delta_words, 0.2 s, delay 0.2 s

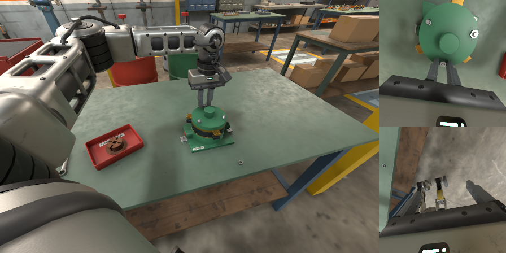R 347 205 46, 0 100 0, 83 0 -56, 110. L 53 311 454, -1 100 0, -97 -1 -26, 20. Base. Head 34 43. Camera 1272, 0 68 73, 100 0 0

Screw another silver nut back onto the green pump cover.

R right 0 L up 1 ccw 54 B500500500
